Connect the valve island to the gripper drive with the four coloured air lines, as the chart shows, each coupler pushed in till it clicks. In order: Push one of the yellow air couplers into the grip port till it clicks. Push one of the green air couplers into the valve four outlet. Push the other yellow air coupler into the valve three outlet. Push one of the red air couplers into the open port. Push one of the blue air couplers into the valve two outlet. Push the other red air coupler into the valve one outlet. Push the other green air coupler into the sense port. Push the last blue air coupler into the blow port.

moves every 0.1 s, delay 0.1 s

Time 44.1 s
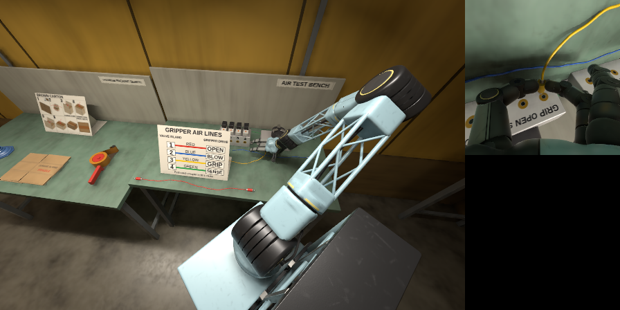C549 R554715447472583548408462511009t500482658i530594677m500514661r470594677e604562354

R497497511
R499498510
R500500509
R501500508
R501499509t500512493i500501499m500483491r500501499
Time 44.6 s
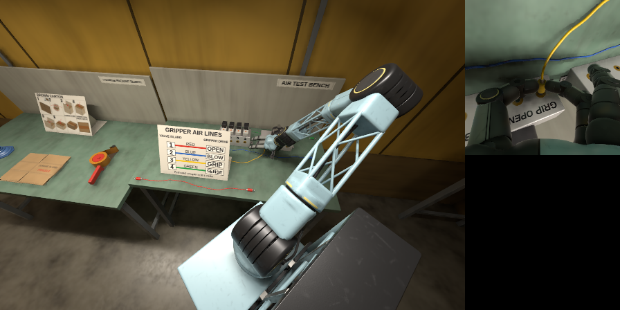C549 R554714452472583549408463511009t500482658i530594677m500514661r470594677e601562357

R502500511t500513492m500480489
R502500512t500515490m500478487
R502501514t500517489m500475484
R501501515t500518489m500471480
Rm500470479
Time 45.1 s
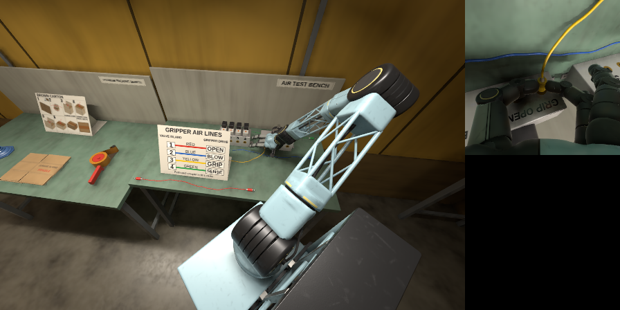C549 R554714455472583548408463511009t500482658i530595676m500514661r470595676e601562359

hold
hold
R500501508
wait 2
R499501504
R499501501t500514492m500477486
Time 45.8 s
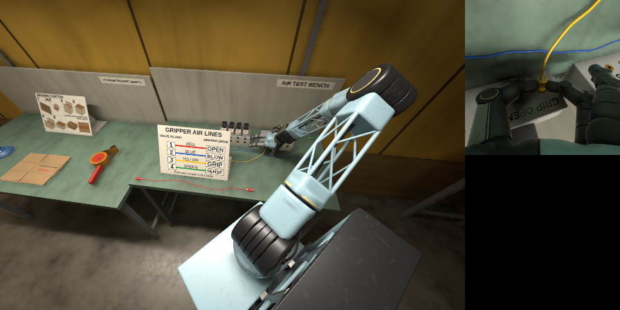C549 R555714456473583549408463511009t500482658i530595676m500514661r470595676e600562359

R499501500t500505498m500491496
Rt500499500m500499500
Rm500501500
Rt500499500
Rt500499500m500501500
R499501499t500498500m500502500
R497501490t500498500
R496501481t500503499i500529481m500495498r500529482
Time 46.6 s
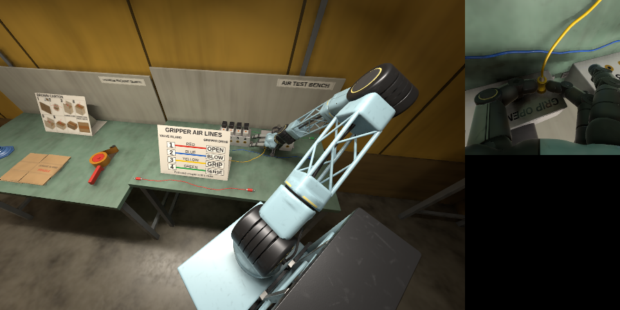C549 R554714455473583549408463511013t500480658i530595676m500516661r470595676e600562358

R496502480t500510496i500524486m500485492r500524486
R496504486t500511495i500508496m500484491r500510495
R497504494500499500500i500493505m500488493r500495503
Rt500506498m500492497r500492505
R501499501t500507497i500492505m500490495r500493505
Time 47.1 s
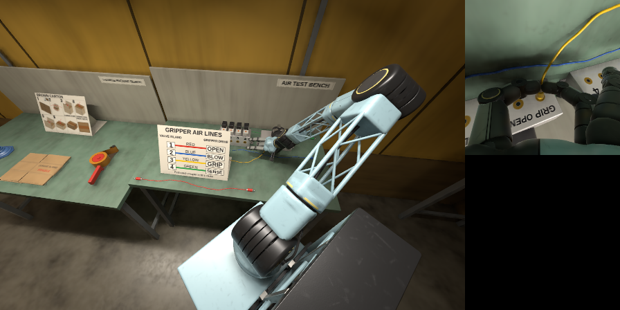C549 R553715448472583549408463510000t500485655i530610668m500508656r470609669e603562355

R501498505t500508496i500492505m500488494r500493504
R501499507t500509496i500492505
R502499510t500510496i500493503m500486493r500498501
R503499512t500510495i500496502m500485492r500498501
R503499513t500511495m500484491
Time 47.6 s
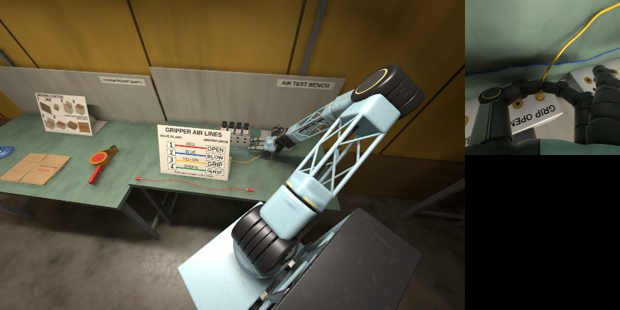C549 R553715450472583549408463510000t500487656i530600674m500508657r470601674e602562357

R502499511t500510495i500501499m500485492r500499500
Rt500507497i500504498m500488494r500502498
Rt500505498i500507496m500492497r500506497
Rt500503500i500509495m500495499r500508495
Rt500502500i500509494m500498500r500509495
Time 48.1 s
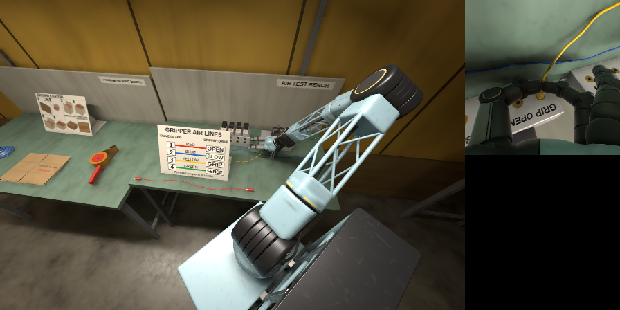C549 R553715450472583549408463511000t500486656i530604672m500508658r470604672e602562357

Ri500509494r500508494
Ri500507495m500497500r500507495
R500500505
R500500501m500496499
R500500500t500501500i500504498m500499500r500504498
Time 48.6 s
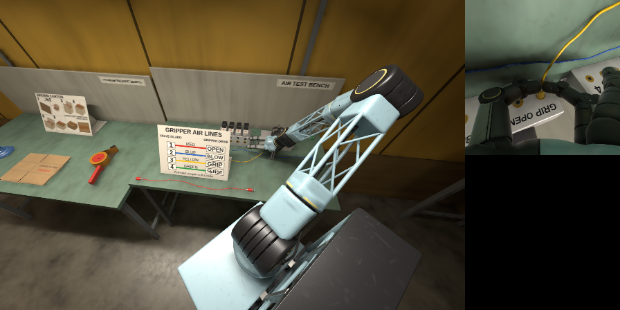C549 R553715450472583549408463510000t500486657i530614665m500508658r470614665e602562356

Rt500497501i500506496m500505501r500507495
Rt500495501i500508493m500509502r500508493
Rt500494501i500506494m500509502
Rt500495501
Rr500505496
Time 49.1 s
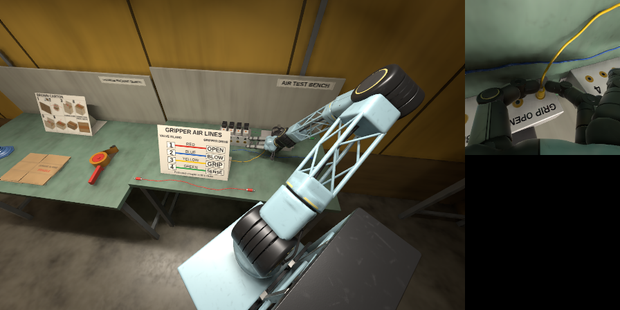C549 R553715450472583549408463510012t500482657i530623658m500516660r470619662e602562356

Rt500499500i500501500
R500499500
R499495497r500504496
R499489494
R501481490
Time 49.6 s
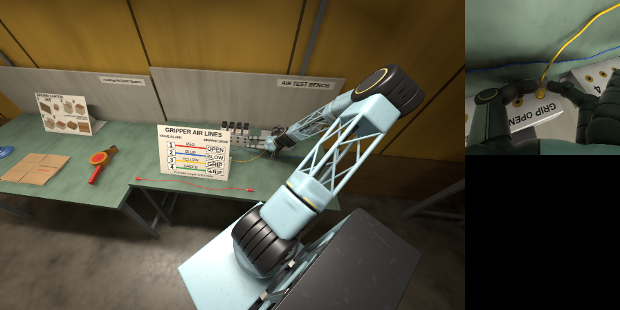C549 R553714449472583549408463510015t500480657i530625657m500518660r470623659e602561355

R503475488r500504496
R511471489499501501500r500503497
R518472491499502501500t500499501m500502500
R518478494498504502500t500495501m500505500
R515484496497506503500t500492500m500508500
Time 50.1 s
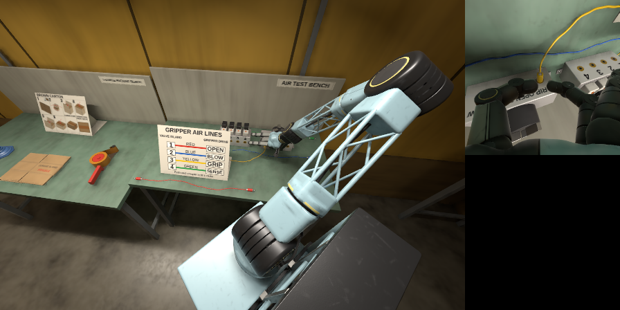C549 R559699444473583549408462513016t500479658i530625657m500519660r470621661e601549343

R514486498495510505500t500492500m500508500r500503497e489485493
R516485498493514506500e482481496
R518483499492517507500t500497500e477479498
R520483498491519507500r500503497e474479500
R520485499491521508500e472480503
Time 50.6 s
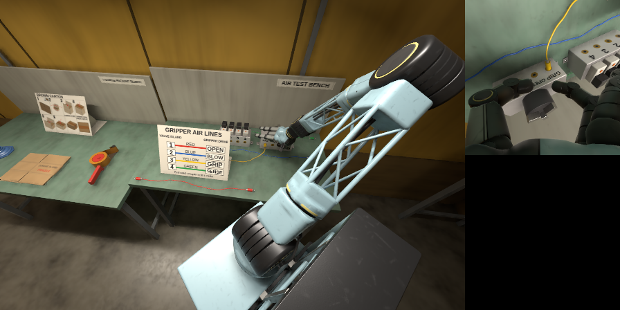C549 R567692443475585546417457535033t500471658i530625657m500527660r470619662e595542340

R519486500491522508500r500503497e470482506
R519486501490524508500r500506494e469484508
R520487501490526508500e469486509
R520489501491527509500e472489510
R519491502492526509500
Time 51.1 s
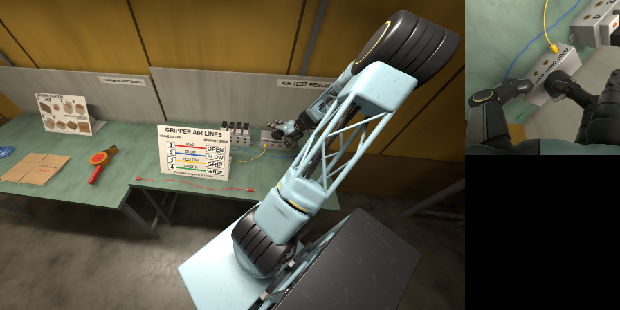C549 R578685442480590540449456574034t500470658i530625657m500528660r470618663e580533342

R519493503493526509500
R519495504493527509500
R518497506494527509500
R517499507495527509500
R517501507495527509500
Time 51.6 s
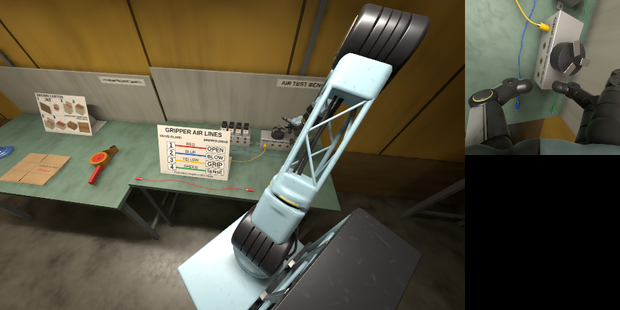C549 R588682444483591537500463593034t500470658i530625657m500528660r470619662e570531348

R517502508495527509500
R516503509496527509500
R516504509496528509500
R516504509496528509500
R516504510497527509500
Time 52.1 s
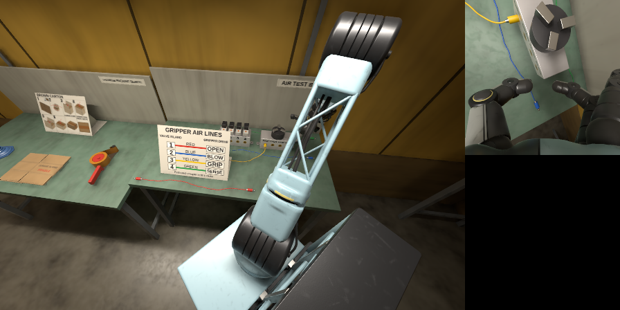C549 R597683449486592536553476581034t500470658i530625657m500528660r470619662e566534356

R517505510497527509500
R517506510496528508500
R516506511496528507500
R515506512496528507500
R516506512496528506500
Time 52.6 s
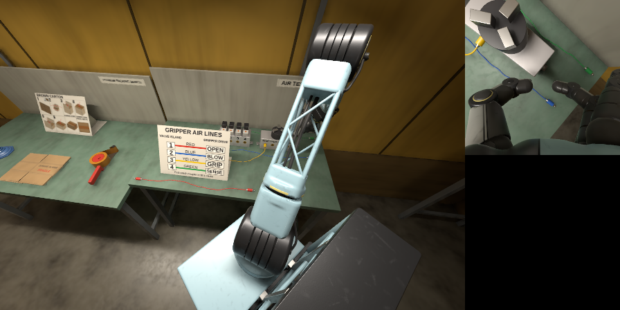C549 R606686455490593535590493543034t500470658i530625657m500528660r470619662e563540365

R516507512495528505500
R516507513495528504500
R517507513495529503500
R517508513495529503500
R517508514495529502500
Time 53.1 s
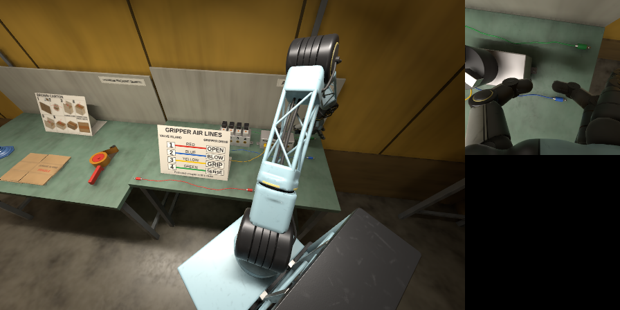C549 R616690461498596529599505490034t500470658i530625657m500528660r470619662e554550377

R518509515495528500500
R518509516495528499500
R518510515496527499500
R519510515497526498500
R519510514498523498500
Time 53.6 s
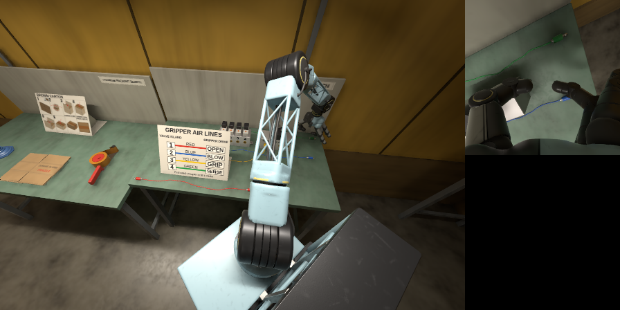C549 R626695469509598518580504440034t500470658i530624657m500528660r470619662e545566392

R517510514499520498500
R516510512499517498500
R515510511500514498500
R514510510501510498500
R514510510500506499500
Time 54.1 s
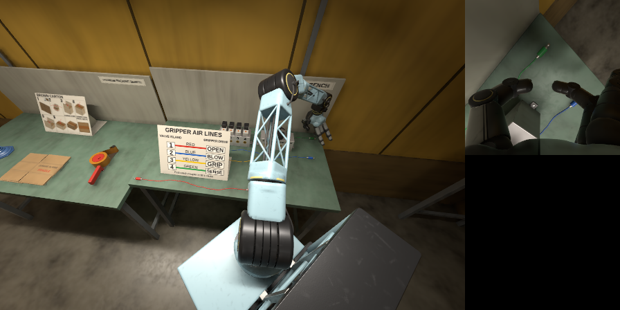C549 R636701476517598510553499416034t500470658i530624657m500528660r470619662e544584401

R516516512500503500500
R520523514
R517527511
R510527507
R503521504e503517502
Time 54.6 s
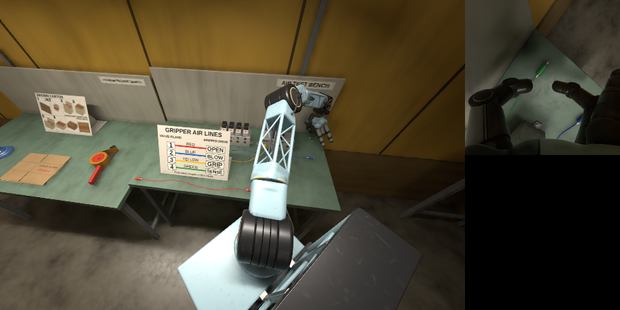C549 R645712483518598508548499412034t500470658i530624657m500528660r470619662e554602404

R500514501
R499506500
hold
hold
hold
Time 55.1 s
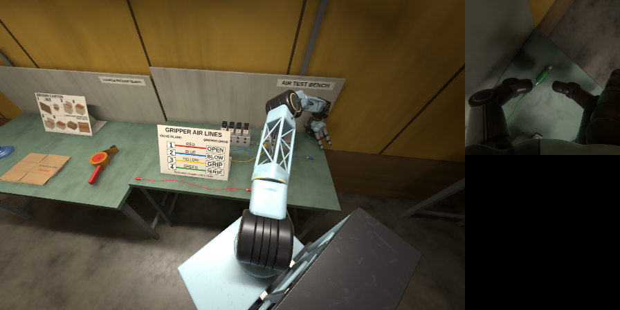C549 R645717483518598509548499412034t500470658i530624657m500528660r470619662e554604405

hold
R501500499500499500500
R503500499
R505501499500498500500
R505503499
R504504499500498500500
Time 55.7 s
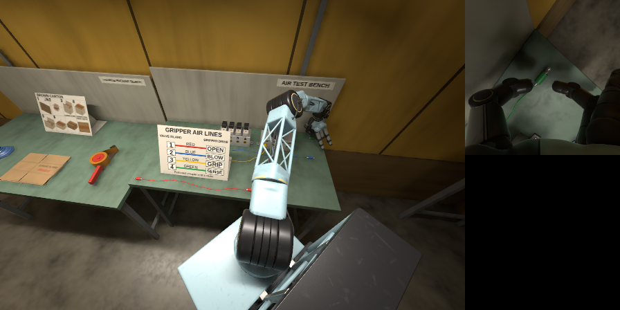C549 R646717483518598510550499413034t500470658i530624657m500528660r470619662e555604404

R502504500
R501504500
R500505500
R500505500
R500505499
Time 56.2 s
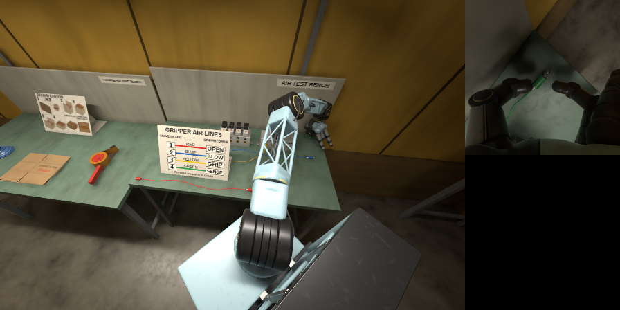C549 R648720483518598510551499414034t500470658i530624657m500528660r470619662e557607404

R500505499
R500505500
R500504500
R500504500
R500503500r500506494
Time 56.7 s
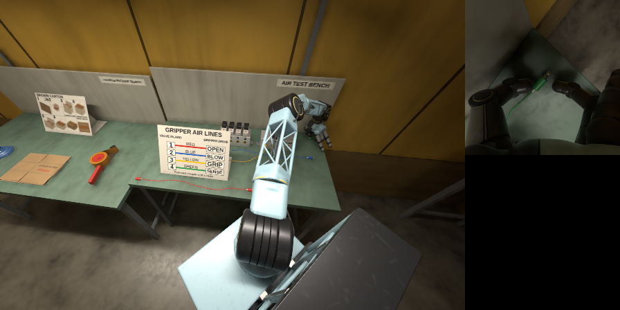C549 R648723483518598510551499414034t500470658i530624657m500528660r470619662e557608404

R500504500r500506494
R500505499r500507494
R500506499501500500500r500506494
R501506499r500505494
R500500500500500500500r500500499
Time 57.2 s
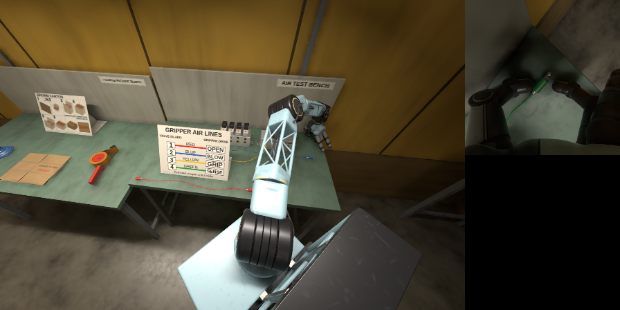C549 R648724483519598509551498414034t500470658i530624657m500527660r470624658e557609405

Rr500499500
R500500500
Rr500500499
Rr500507492
Rr500508491
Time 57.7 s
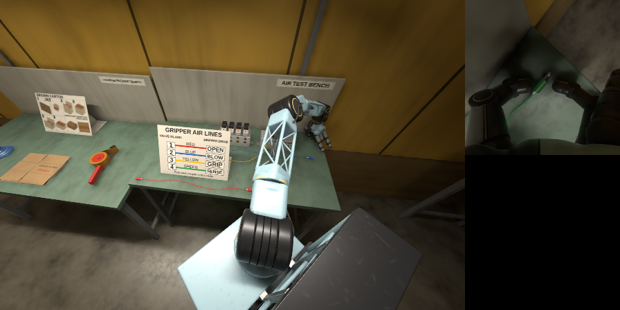C549 R648724483519598508551497414034t500470658i530624657m500528660r470621660e557610405

R500501500502500501500t500502500m500498500r500506494
Rt500505500m500495500r500502498
Rm500495500
R500500500501500500500t500504500m500495500
Rt500503500m500495500
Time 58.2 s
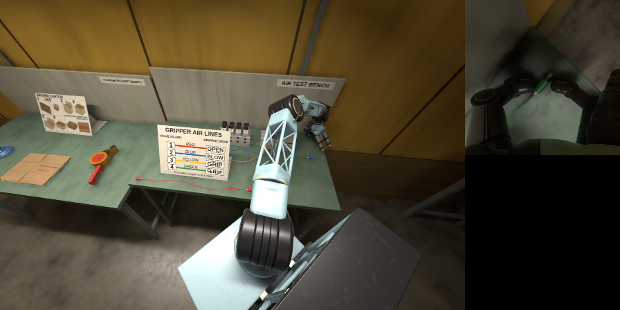C549 R648724483518598509551498414027t500474658i530624657m500524660r470623658e557609405

Rm500495500
Rt500503500m500495500
Rt500504500m500495500
Rt500502499m500495498r500501499
Rt500508495i500497503m500486492r500498502
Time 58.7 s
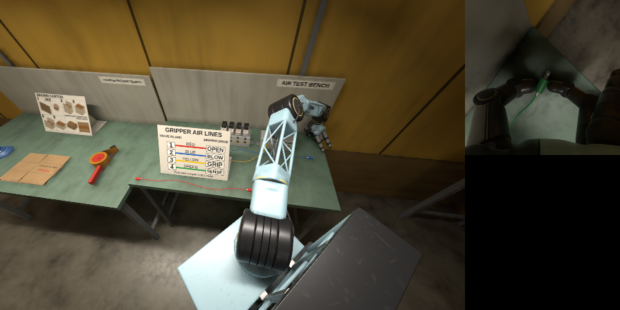C549 R648724483518598509551498414017t500477658i530624657m500517661r470623658e557609405

Rt500514491i500493506m500477484r500495505
Rt500516490i500491508m500477484r500491507
Rt500517491i500492506m500475484
Ri500491506r500492506
Rt500516492i500494504r500492506
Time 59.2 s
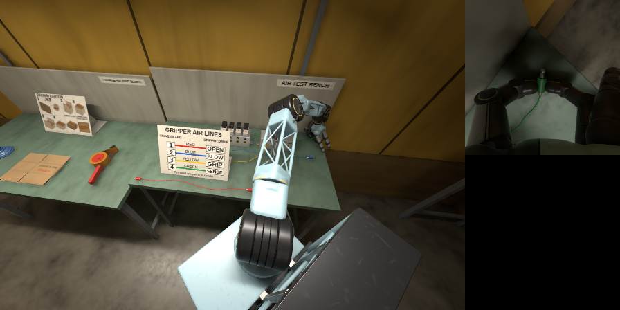C549 R648724483519598509551498414009t500481656i530615665m500513658r470622660e557609405

Rm500474483
hold
R500500501i500503498
R499496501
R499488501
